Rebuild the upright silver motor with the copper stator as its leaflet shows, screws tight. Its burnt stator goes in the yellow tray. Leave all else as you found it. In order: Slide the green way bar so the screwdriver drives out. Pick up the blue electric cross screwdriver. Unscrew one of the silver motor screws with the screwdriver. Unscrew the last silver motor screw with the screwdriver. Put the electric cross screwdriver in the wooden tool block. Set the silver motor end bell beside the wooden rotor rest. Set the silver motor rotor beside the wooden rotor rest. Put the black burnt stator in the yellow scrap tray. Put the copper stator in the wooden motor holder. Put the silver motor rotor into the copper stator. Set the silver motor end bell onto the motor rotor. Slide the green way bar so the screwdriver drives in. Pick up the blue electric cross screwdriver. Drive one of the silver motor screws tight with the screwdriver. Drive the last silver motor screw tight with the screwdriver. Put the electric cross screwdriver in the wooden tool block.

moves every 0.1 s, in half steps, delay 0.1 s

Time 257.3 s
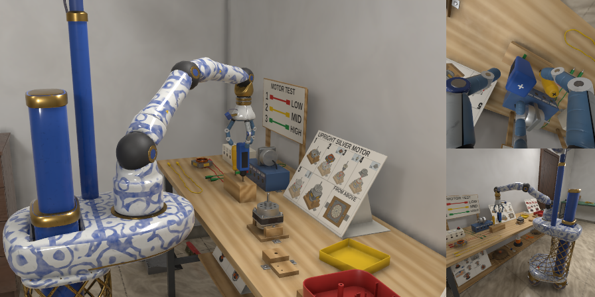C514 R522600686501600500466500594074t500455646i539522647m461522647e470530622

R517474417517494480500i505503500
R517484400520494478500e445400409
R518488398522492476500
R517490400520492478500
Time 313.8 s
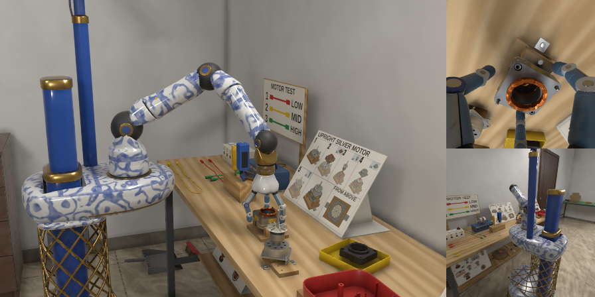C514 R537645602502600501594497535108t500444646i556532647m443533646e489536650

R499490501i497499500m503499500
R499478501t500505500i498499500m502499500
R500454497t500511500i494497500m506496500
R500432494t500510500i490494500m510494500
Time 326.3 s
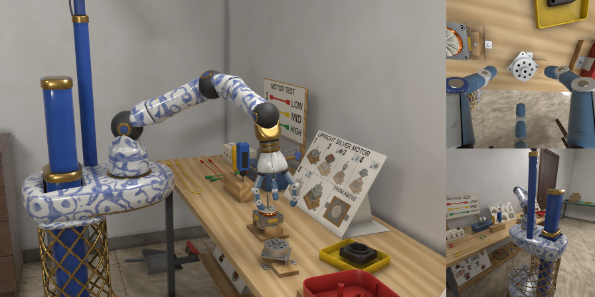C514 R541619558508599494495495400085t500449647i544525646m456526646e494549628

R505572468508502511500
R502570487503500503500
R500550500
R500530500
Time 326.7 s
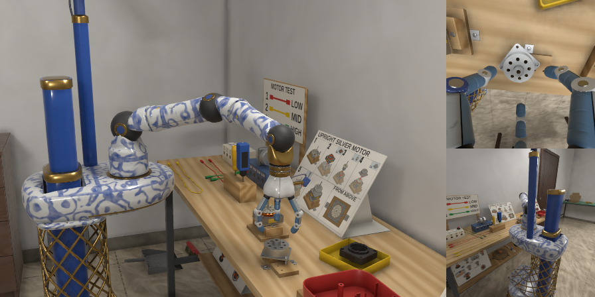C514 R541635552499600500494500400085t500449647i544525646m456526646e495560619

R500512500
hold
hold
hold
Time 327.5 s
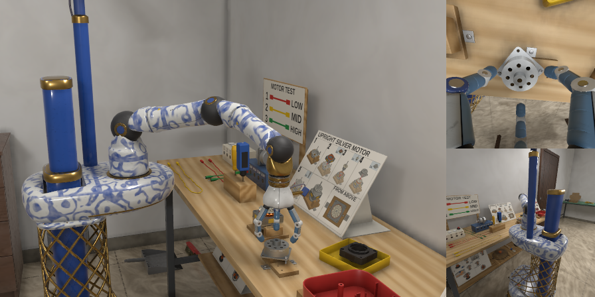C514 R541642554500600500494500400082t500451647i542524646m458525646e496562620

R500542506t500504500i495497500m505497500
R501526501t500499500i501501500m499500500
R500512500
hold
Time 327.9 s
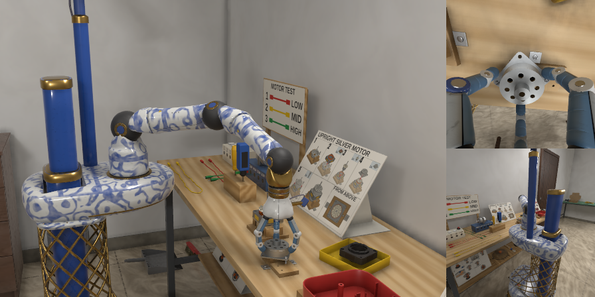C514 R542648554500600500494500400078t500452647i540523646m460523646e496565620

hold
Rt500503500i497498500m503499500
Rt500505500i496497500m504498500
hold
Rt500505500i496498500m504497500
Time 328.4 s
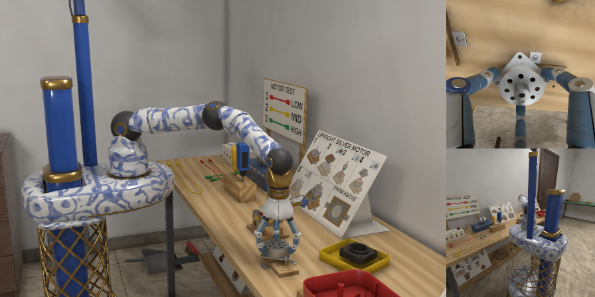C514 R542648554500600500494500400073t500455647i538522646m461523647e496565620

Rt500505500i496498500m504497500
Rt500505500i499500500m500499500
Rt500506500i500501500m500501500
Rt500504499i495497499m506498499
Rt500513496i482490495m519490495
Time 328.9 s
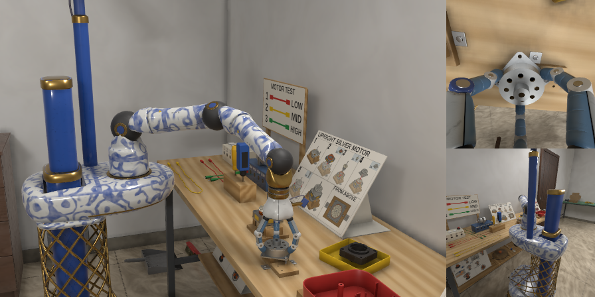C514 R542648554500600500494500400069t500460647i538522647m462521647e496565620

Rt500521493i471483489m530482489
Rt500524492i467482487m532481487
hold
hold
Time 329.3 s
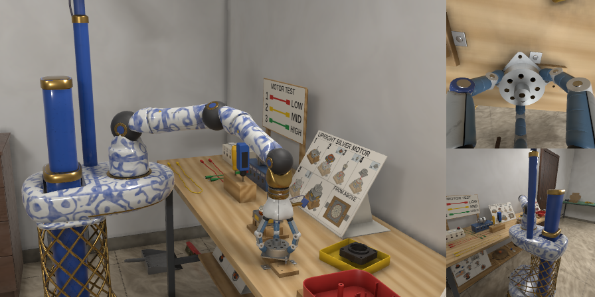C514 R542648554500600500494500400064t500462646i536520646m464520646e496565620

R500488500i469483488m532483487
R500474500
R499454501e498482507
R499432501
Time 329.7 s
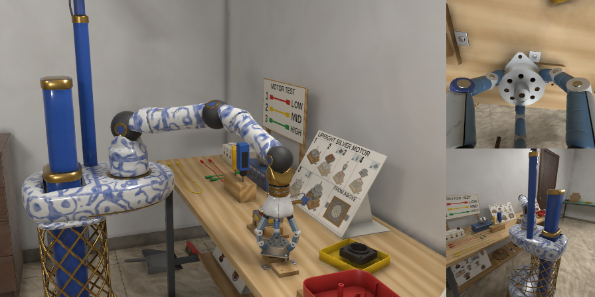C514 R542646554500600500494500400064t500462646i536520646m464520646e496563620

R499412501
R499402504500498500500
R498406521501492501500
R498418547501484501500
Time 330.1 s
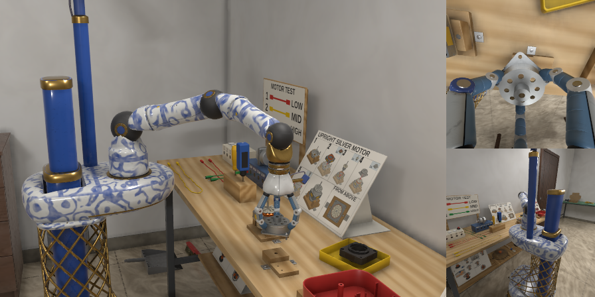C514 R541628555501600500495500400064t500462646i536520646m464520646e494554622

R496444573501474501500e498452569
R496472590501468501500e496458585
R496490599501464501500e492462586
R495498600501464501500e486464583
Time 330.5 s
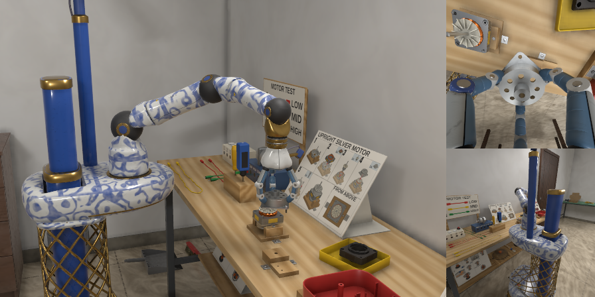C514 R541615569501600500513500401064t500462646i536520646m464520646e493543636

R495500600501464501500e482466579
R493502599501464501500e479470573
R495500589501468501500
R496500573501474501500
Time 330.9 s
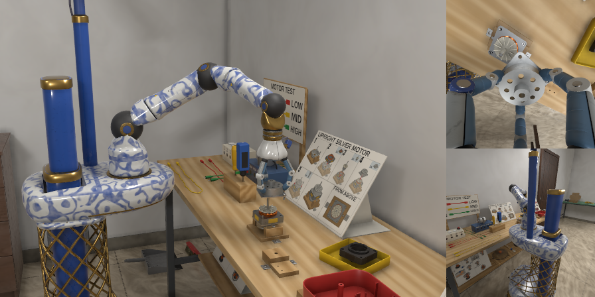C514 R540615591501600500540500408064t500462646i536520646m464520646e489535654

R498506547501482501500
R498510524501492501500i468484488m533484487
R500508508
hold
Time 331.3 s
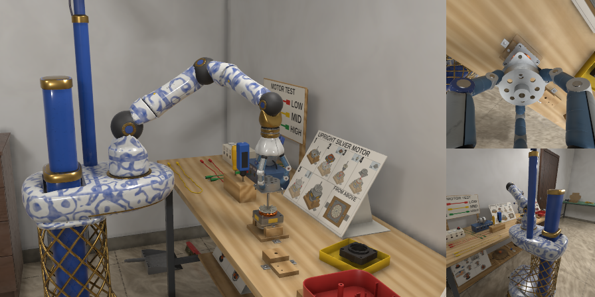C514 R540616602500600501552500415064t500462646i536520646m464520646e486532661

hold
hold
R500508500500498500500
R500520500
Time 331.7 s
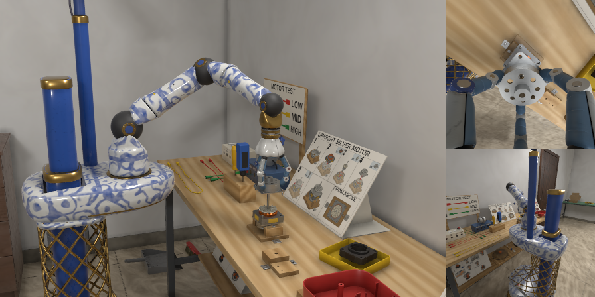C514 R540616603500600501552501415064t500463646i536521646m464521646e486532661

R499532499
R499540499499500499500
R497536500
R499528501
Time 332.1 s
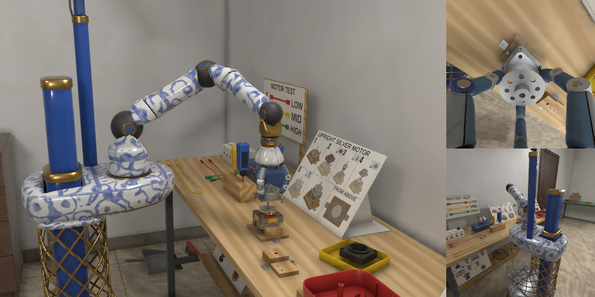C514 R539624603500600500553500415064t500463646i536521646m464521646e487535661

R500528500500498500500e508516503
R500532500e510518502
R500530500500498500500e508516500
R500524500
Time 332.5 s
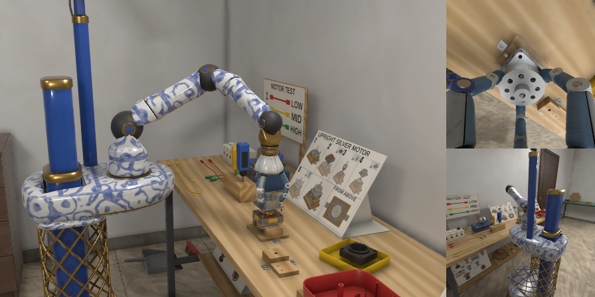C514 R539631603500600500554500416064t500463646i536521646m464521646e489538661

R499518499i467485487
R499514499
R500510500
R501508501499502499500
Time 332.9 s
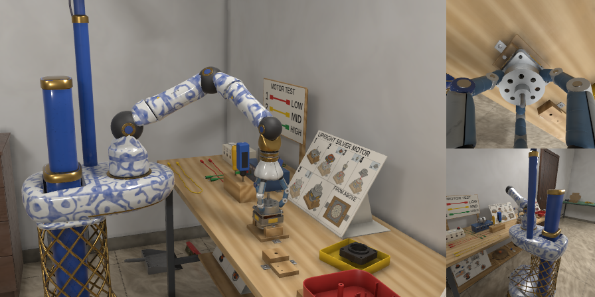C514 R539635603500600501554501416064t500463646i536521646m464521646e490540661

hold
hold
hold
R500500500t500522493m532484488
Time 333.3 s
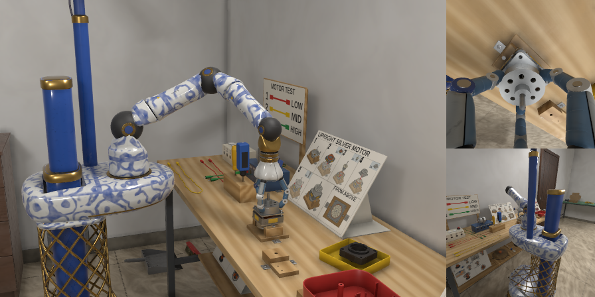C514 R539635603500600500553500415064t500463646i536521646m464521646e490541661

R500498500
R500494500
R500490500
R500488500501500499500
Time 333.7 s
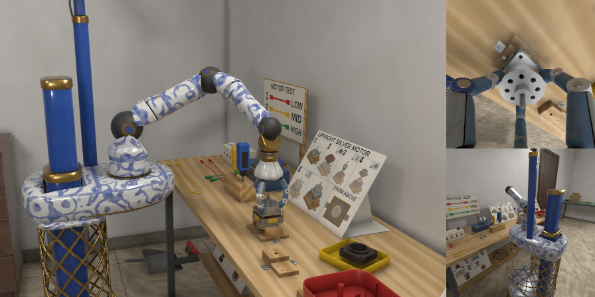C514 R539634603500600500553500415064t500463646i535521646m464521646e490540661

R499490501
R499498501
R500502503m533485487
R500502500
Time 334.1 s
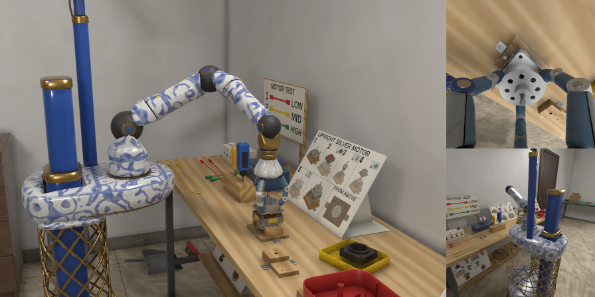C514 R539634603501600500553500415064t500463646i535521646m464521646e490539661

hold
hold
hold
R500500500501498499500
R499498499
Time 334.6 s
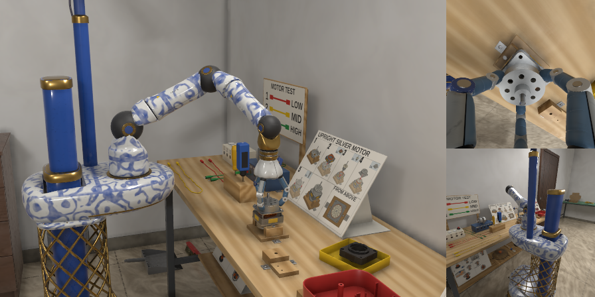C514 R539634603501600501553500415064t500463646i536521646m464521646e490539661

R499500499
R500502500
R500504500
R500504500
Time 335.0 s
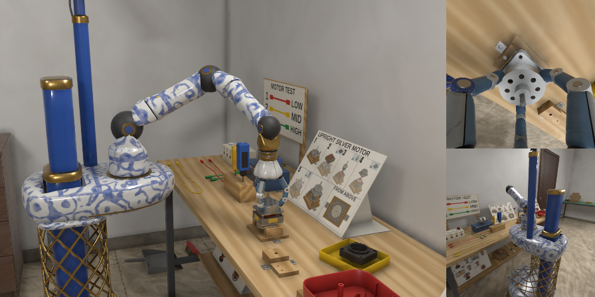C514 R539634603502600501554500416064t500463646i536521646m464521646e490539661

R500504500
hold
hold
hold
R500500503499500501500i467486488m533485487
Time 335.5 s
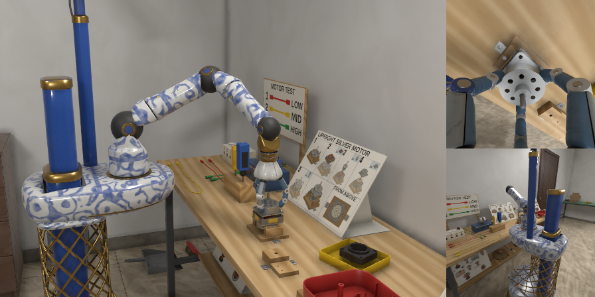C514 R539635603502600501554500416064t500463646i536521646m464521646e490539660

hold
R500502503
R500504500
R500506500
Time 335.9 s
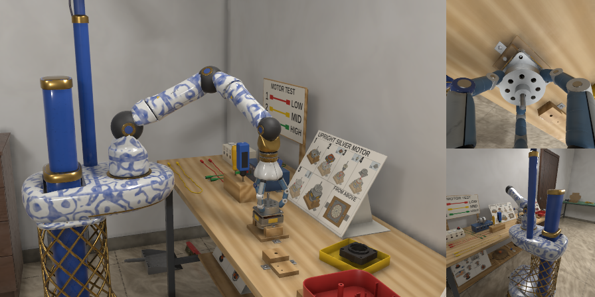C514 R539635603501600500554500416064t500463646i536522646m464522646e490540661

R500508500
R500510500
R500508500
hold
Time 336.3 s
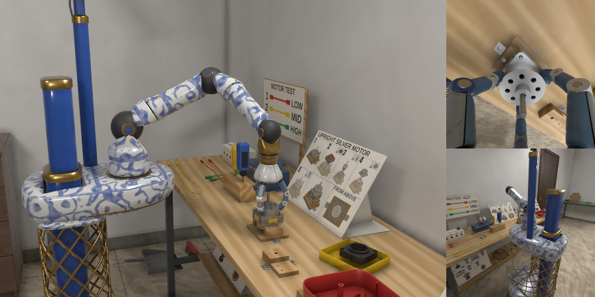C514 R539638603501600500554500416064t500463646i536522646m464522646e491541661

R500502500
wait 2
Rt500511497i482492496m518492496
R500500500t500499500i499500500m500500501
R500500500501500501500i501500500m499500500
Rt500499500i501501500m499501500
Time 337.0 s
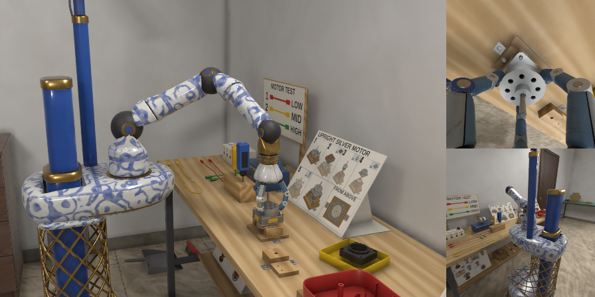C514 R539637603501600500554500416067t500462646i537522647m463522647e491541661

Rt500498500i501501500m499501500
Rt500498500i502501500m499501500
Rt500488500i507504500m493504500
Rt500490500
R500496500i504502500m493503500
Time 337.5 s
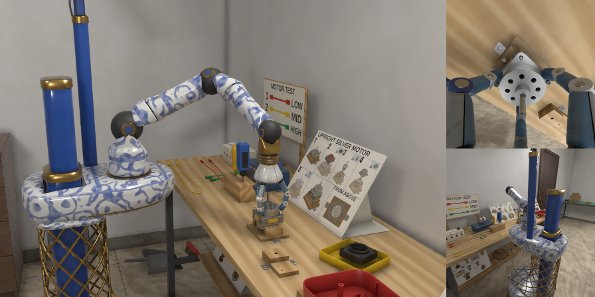C514 R539638603500600501554500416073t500458646i540524647m461523647e491541661

R499488499i501499500m493503500
R500472500t500497500i502500500m495502500
R500450500t500491500i507503500m492504500e489482508
R499430501t500488500i510506500m491505500
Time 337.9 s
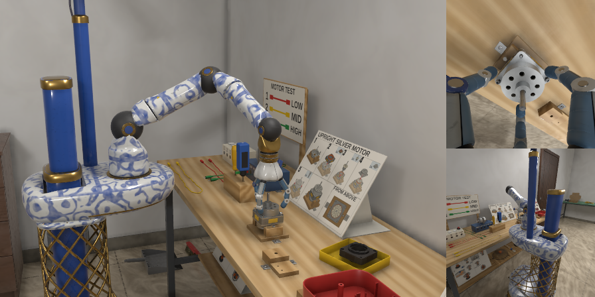C514 R539633603501600501554500416088t500449646i545526647m453527647e489538661

R499414504500498500500i508505500m494504500
R494412508501492496500
R488434520503480492500
R484460530504470490500
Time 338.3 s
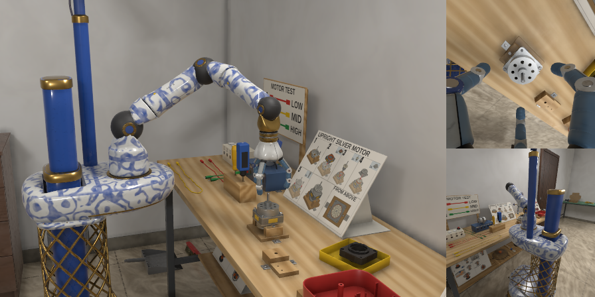C514 R539617604502600501556499417107t500439646i553531647m446531647e484531662

R484480535503466489500e462462512
R484490535503466489500e463466511
R483492534503468489500e465466504
R484494532506468489500e465466498
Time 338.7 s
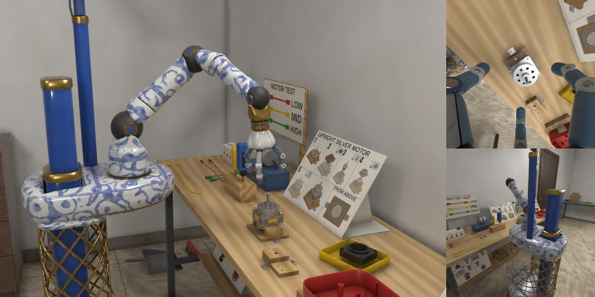C514 R536611612511599504575495434108t500438646i553531647m446531647e475521665

R484496532506466489500
R484496532504468487500
R483496534504468487500
R483498534504466487500
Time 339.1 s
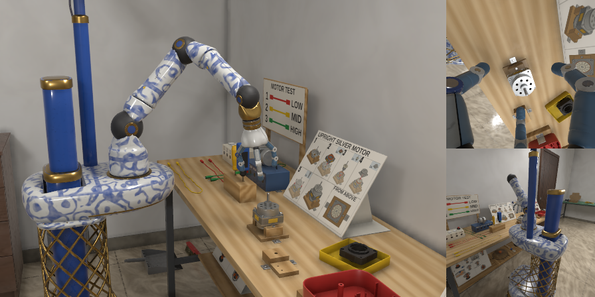C514 R533609619518598511588488454108t500438646i553531647m446531647e467514664

R484500535504466487500
R483502534503468489500
R483502534503468489500
R484504535504468487500
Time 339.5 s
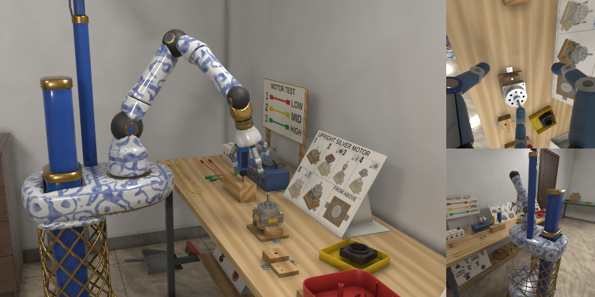C514 R529609627524595518595480477108t500438646i553531647m446531647e459508660

R484506535504468487500
R483508537504466487500e487492490
R481512538506466489500
R481514538504468487500
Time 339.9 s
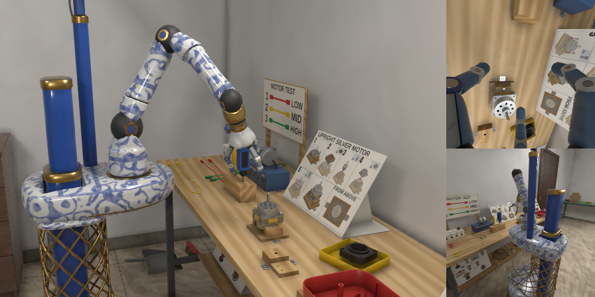C514 R526611635528592527596471501108t500438646i553531647m446531647e455505657

R481514538504468487500
R483516539504466487500
R483520539504466487500
R483520539504468487500
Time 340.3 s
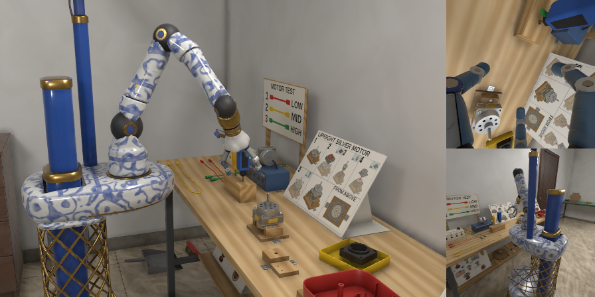C514 R521615645528588538588460527108t500438646i553531647m446531647e454504655

R481520538504468487500
R483518537504468487500
R485516534504472490500
R487514527503478492500
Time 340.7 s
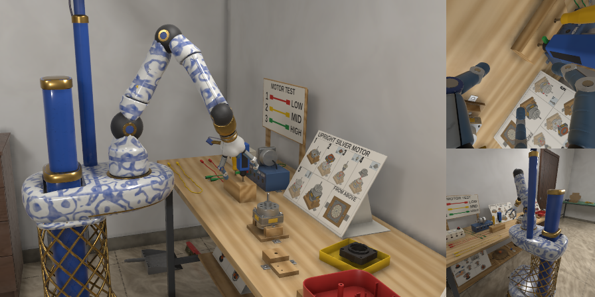C514 R518619653526585546576453544108t500438646i553531647m446531647e455504654

R490510518503484494500
R496504510501492496500
hold
R499500501500498500500
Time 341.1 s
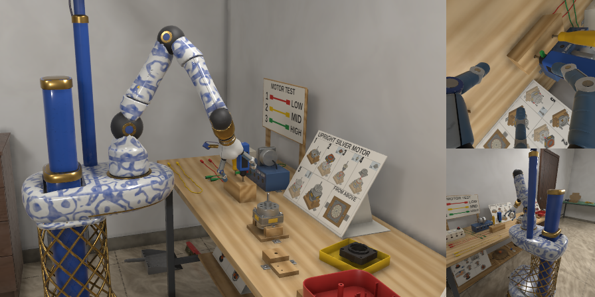C514 R516621658524583550568448552108t500438646i553531647m446531647e457505654

R500500500
hold
R499502501
R497510506
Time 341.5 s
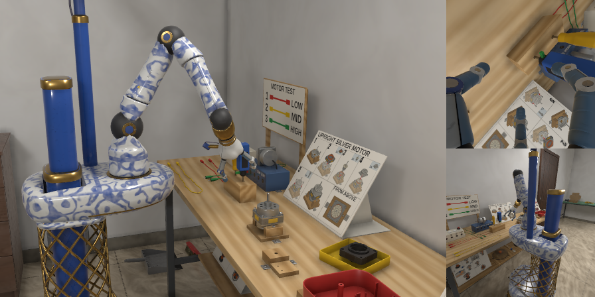C514 R516621658524583551567448553108t500438646i553531647m446531647e457505654

R497524511
R494544520
R491560528e541528522
R493566532
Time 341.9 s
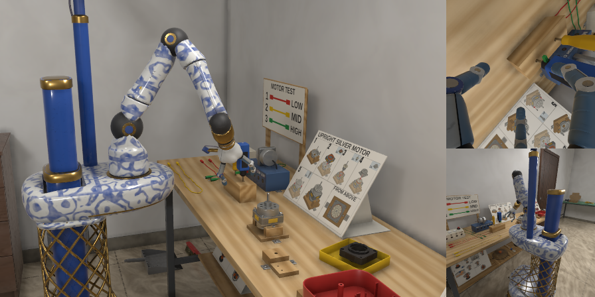C514 R515627661524583551567448553108t500438646i553531647m446531647e461508655

R500560531
R511540523
R521520516
R521506510
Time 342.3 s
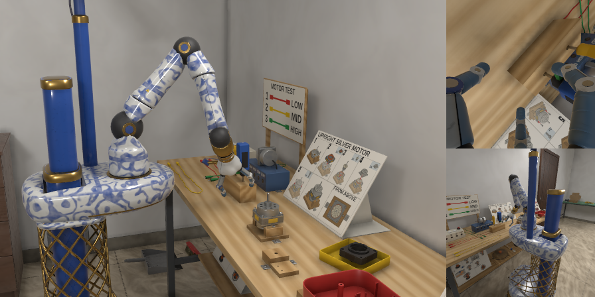C514 R515639667523583551568449553108t500438646i553531647m446531647e470515660

R518500507
R516498504
R514500503
hold
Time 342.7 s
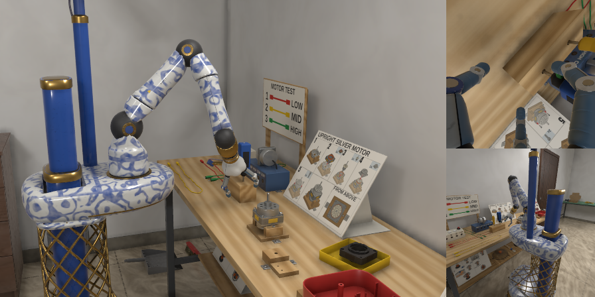C514 R519640669523583551567448553108t500438646i555529646m446531647e472517661

hold
hold
R490498496
R480492488
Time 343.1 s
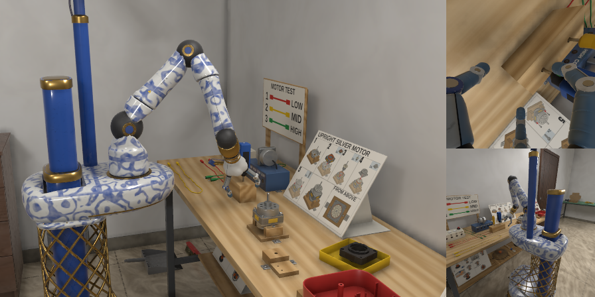C514 R520640669524583551567448553108t500438646i554531647m446531647e472517661

R475470480
R476446476499500501500t500506500i497498500m502499500
R478424477497502503500t500509500i496497500m504497500
R483408480494504506500t500507500i496497500
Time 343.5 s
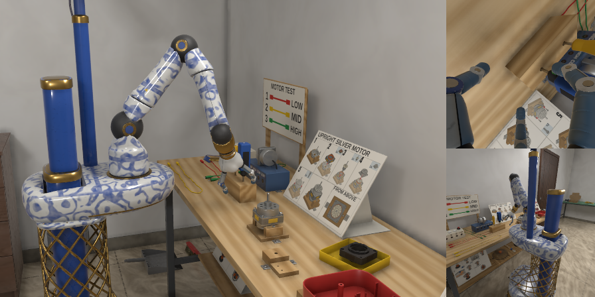C514 R515634665524583550568449553107t500439646i553531647m446531647e466511658

R486402491489510511500t500502500i495497500m504497500
R493402504480514517500i495498500m504498500
R498406513476516518500m504498500
R504412518474520519500t500503500i496498500m505497500
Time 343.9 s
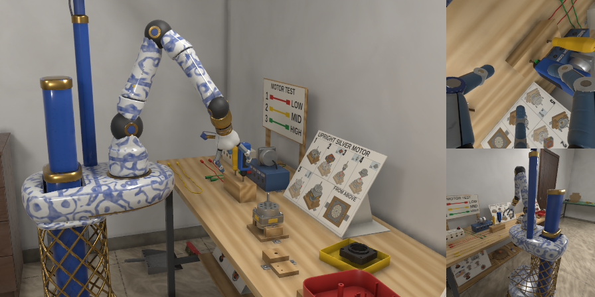C514 R512610663520590539576461551094t500445646i547527646m452528647e438498653

R514430528474520519500t500509500i492495500m509495500
R522452543473520518500t500510500i490494500m510494500e500504537
R530478557473520518500t500510500i496497500m504498500
R535494567474520519500t500504500i496497500m504498500
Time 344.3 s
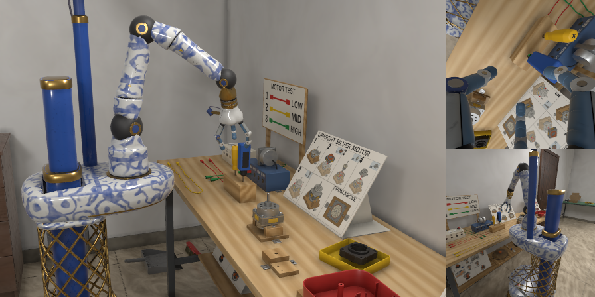C514 R515597671512598519588481544076t500453646i539523647m461523647e436498660

R535502564477518517500i497498500m503498500
R529504556481516513500t500506499i489494498m511493498
R519504537487510507500t500502500i498499500m502499500
R511502523493506504500t500508499i492496498m508496498
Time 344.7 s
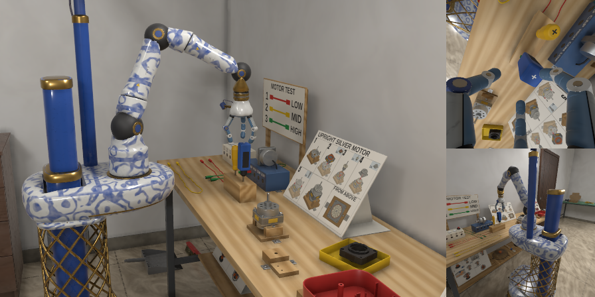C514 R521597682502600503594497534067t500457646i535520646m464520646e444504673

R504500510t500498501i504503501m496503501
R503500503500500500500i504502501
hold
hold
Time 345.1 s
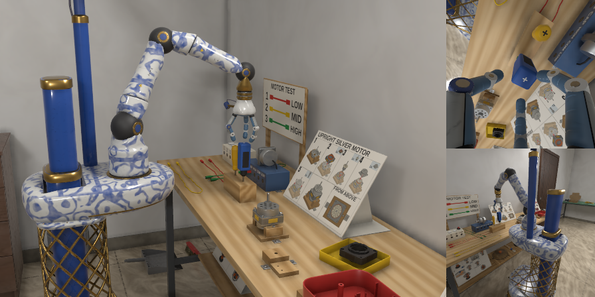C514 R522598685500600500595500532063t500460647i534520646m466520646e446507677

R501508504t500501500i499499500m501499500
R506520509500502500500t500506499i493496499m507496499
R506538509t500503500i498499500m502499500
R504554507t500505499i495497499m505497499
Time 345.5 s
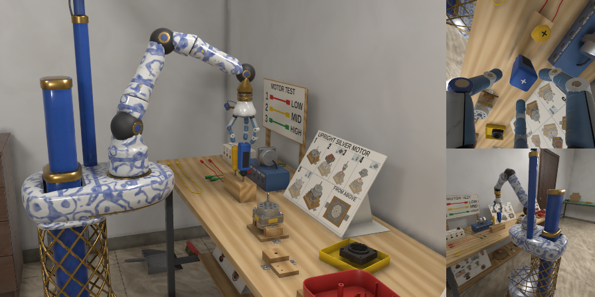C514 R523600686500600500595500532064t500460647i535520647m466520647e447508678

R503560503t500511497i487493496m513492496
R501558501t500501500i499500500m500499500
R500546500i503502501m497501501
R499530501t500499502i503503502m497503502
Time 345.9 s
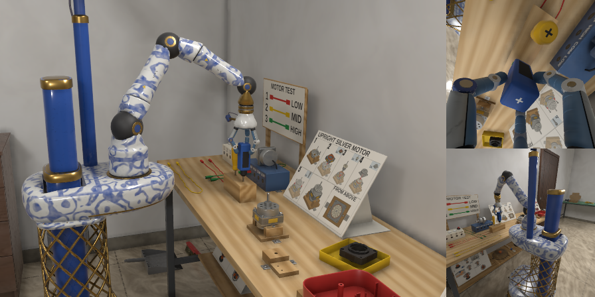C514 R524613687500600500595500531046t500469645i527515645m472515645e452511682

R500514500t500504501
R499504499i500500501m500501500
R500502500t500505500
R500502500t500506500
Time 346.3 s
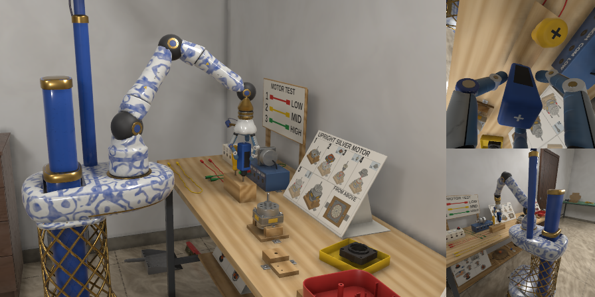C514 R524617687500600500595500531052t500469647i531518647m469518647e453513683

Rt500503499i496497499m503498499
Rt500509496i487492495m512493496
Rt500516493i478487491m522487492
Rt500522490i474485487m525485488
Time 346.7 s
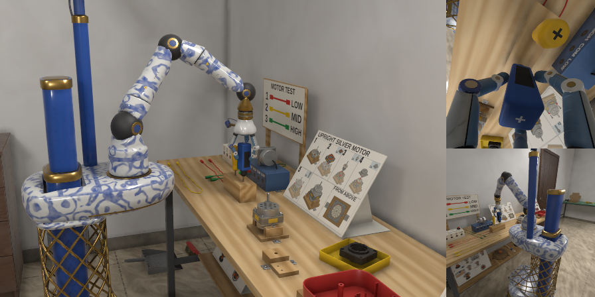C514 R524617687500600500595500531046t500471647i528516646m472516645e453513683

Rt500521491m522488490
R501488501
R500472500
R500452500i476485488
